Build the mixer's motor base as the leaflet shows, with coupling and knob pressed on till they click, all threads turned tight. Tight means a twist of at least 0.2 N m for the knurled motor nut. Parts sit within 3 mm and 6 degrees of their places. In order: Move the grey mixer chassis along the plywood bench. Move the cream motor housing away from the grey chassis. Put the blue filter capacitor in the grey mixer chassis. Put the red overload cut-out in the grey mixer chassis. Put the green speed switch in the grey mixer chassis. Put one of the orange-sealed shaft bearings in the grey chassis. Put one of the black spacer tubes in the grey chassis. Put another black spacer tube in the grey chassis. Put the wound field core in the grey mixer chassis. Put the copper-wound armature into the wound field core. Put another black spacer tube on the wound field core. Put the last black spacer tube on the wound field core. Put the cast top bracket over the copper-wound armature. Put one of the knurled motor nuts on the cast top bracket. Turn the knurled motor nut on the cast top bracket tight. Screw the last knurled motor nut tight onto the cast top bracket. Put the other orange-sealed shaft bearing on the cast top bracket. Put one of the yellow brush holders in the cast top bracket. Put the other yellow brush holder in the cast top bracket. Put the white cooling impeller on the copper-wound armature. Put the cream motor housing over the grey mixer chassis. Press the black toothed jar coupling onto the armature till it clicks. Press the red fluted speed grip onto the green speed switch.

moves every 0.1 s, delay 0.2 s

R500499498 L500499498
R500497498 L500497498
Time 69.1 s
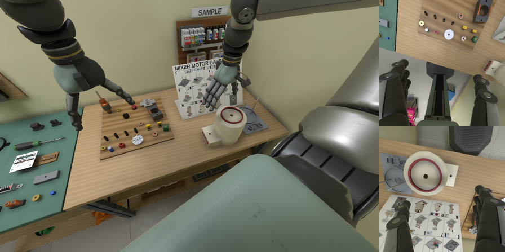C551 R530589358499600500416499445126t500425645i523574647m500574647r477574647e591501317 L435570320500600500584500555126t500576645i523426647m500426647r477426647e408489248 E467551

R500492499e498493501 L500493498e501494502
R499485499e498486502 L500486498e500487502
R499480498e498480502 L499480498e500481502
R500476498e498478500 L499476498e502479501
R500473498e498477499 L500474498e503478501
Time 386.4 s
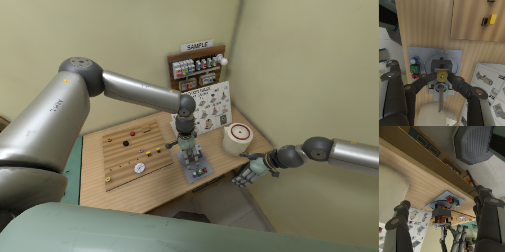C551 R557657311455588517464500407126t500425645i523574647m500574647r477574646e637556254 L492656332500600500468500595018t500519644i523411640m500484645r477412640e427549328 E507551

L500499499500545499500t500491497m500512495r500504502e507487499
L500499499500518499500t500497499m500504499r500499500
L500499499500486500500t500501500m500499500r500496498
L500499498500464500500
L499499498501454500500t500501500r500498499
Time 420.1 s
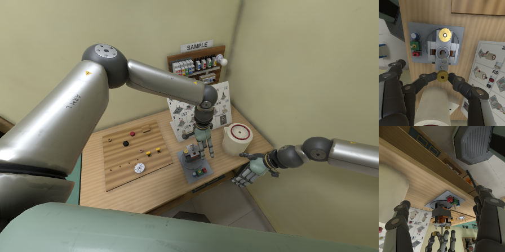C551 R557657311455588517464500407126t500424645i523574647m500574647r477574646e637556255 L510649340500600501461499592018t500520644i523422645m500484645r477411640e446542328 E507551

L497499498
hold
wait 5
L499500499499500500500
L499502498
L499504498499500500500
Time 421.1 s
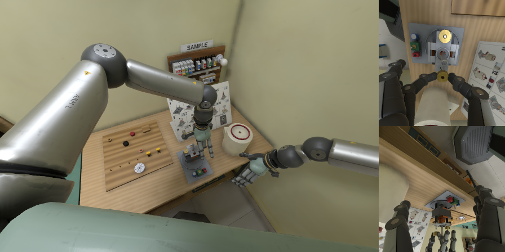C551 R556657311455588517464500407126t500424645i523574647m500574647r477574646e637556255 L510649339500600501461499592018t500520644i523422645m500484645r477411640e445542328 E507551

L499504499
L499504499
L499504499
L499504499
L498504499
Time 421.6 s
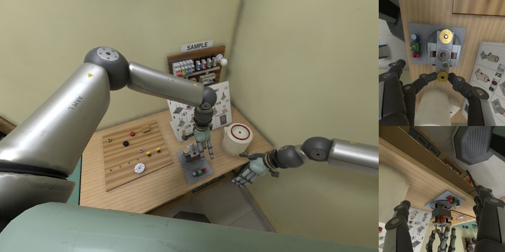C551 R556657311455588517464500407126t500424645i523574647m500574647r477574646e637556255 L510652339500600499461501592018t500520644i523422645m500484645r477411640e446544328 E507551

L498505499
L498505499
L499505499
L499504499
L499503499
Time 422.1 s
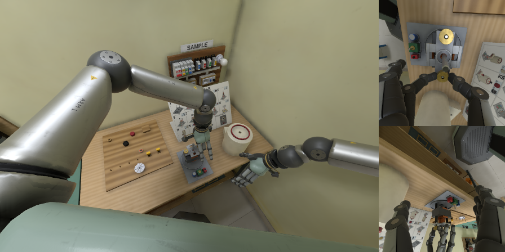C551 R556657311455588517464500407126t500424645i523574647m500574647r477574646e637556255 L510655339500600499461501592018t500520644i523422645m500484645r477411640e446546328 E507551

hold
L499499499
hold
hold
hold
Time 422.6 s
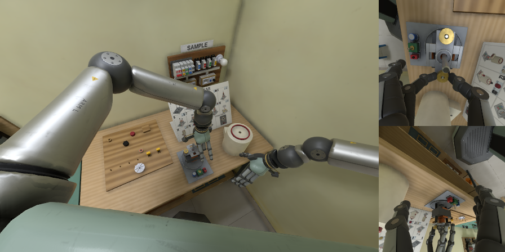C551 R557657311455588517464500407126t500424645i523574647m500574647r477574646e637556255 L510655339500600499461501592018t500520644i523422645m500485645r477411640e446546328 E507551

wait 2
Lt500493498m500510496
Lt500498499m500503499
Lt500501500m500499500
hold
Lt500501500
Lt500501500m500499500
Lt500501500
L498500499t500501500
L498500499501498500500t500499500m500501500
L499500499501493500500i500498499r500499499
L499500499500485499500t500498500
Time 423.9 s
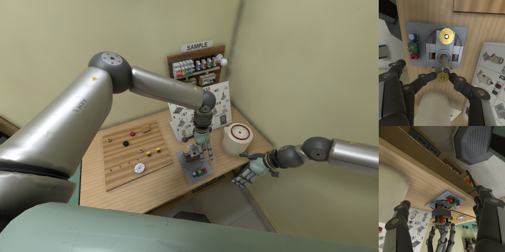C551 R556657311455588517464500407126t500424645i523574647m500574647r477574646e637556255 L510656339500600499461500592023t500523644i523422645m500482645r477411640e446546328 E507551

L499499499500469499500
L499499499500456500500t500502501i500477485m500499502r500484488
L498500499500452500500t500498500i500478486m500503500r500484488
L498500499500460500500t500493498i500488493m500511496r500489492e498511501
L499499499500490500500t500488496i500505504m500518493r500501500
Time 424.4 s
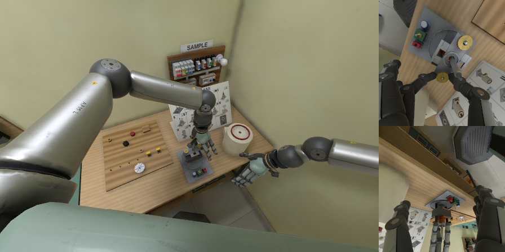C551 R557657311455588517464500407126t500424645i523574647m500574647r477574646e637556255 L510656339500600500420500559024t500523645i523409637m500481646r477407637e444551328 E507551

L499499500500520500500i500506505r500506505
L499498500500539500500t500489496i500506505m500517493r500506505
L499498499500548500500i500506504r500507505e508484499
L499499500500551500500i500504503r500505503
L500499500500552500500r500503502
